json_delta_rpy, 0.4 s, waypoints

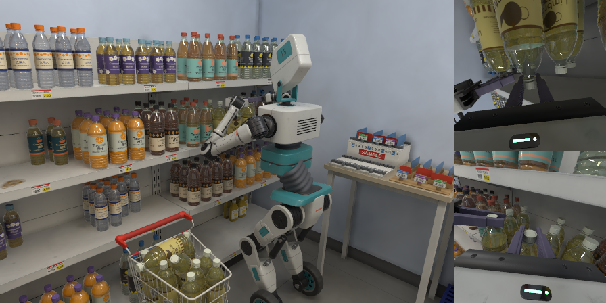R 498 -146 1154, 82 54 -19, 55 -84 -1, 30. L 487 -38 1151, 75 -65 -12, 65 76 0, 30. Base. Camera -948 1375 1423, 70 -66 -28, -68 -73 3

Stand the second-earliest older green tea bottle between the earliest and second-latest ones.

{"right": {"position": {"x": 46.0, "y": 50.8, "z": 3.8}, "rotation": {"roll": -0.3, "pitch": -0.4, "yaw": -14.4}, "grip": 0.00}, "left": {"position": {"x": -14.7, "y": 88.5, "z": 2.0}, "rotation": {"roll": 0.0, "pitch": -0.3, "yaw": -5.9}, "grip": 0.00}, "base": {"forward": -0.1, "left": 0.0, "turn_left": 0.0}}
